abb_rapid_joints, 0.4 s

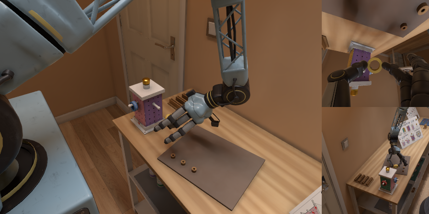R joints -7 57 -5 106 55 61 106, 571 213 951, -39 64 -66, -86 -51 1, 38, tips 0 -34 176, 30 95 176, 0 28 178, -30 95 176. Torso joints 685. Base. Camera 158 -308 1474, 46 68 -57, 81 -58 -3
MoveAbsJ [-6.9,56.9,-4.6,106.0,54.7,60.7,106.4], vmax, fine, tool0;
g_MoveTo 38.3;
Set_thumb [0.0,-33.6,175.5];
Set_index [30.3,94.8,176.1];
Set_middle [0.0,28.0,177.6];
Set_ring [-30.3,94.6,176.3];
Set_torso [684.6];
Set_base [0.0,0.0,0.0];

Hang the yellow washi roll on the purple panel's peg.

MoveAbsJ [5.8,60.7,4.9,114.9,77.3,61.3,96.1], vmax, fine, tool0;
g_MoveTo 23.7;
Set_thumb [0.0,-24.5,173.2];
Set_middle [0.0,15.0,173.6];
Set_ring [-30.3,94.3,176.4];
Set_base [0.0,0.1,0.0];
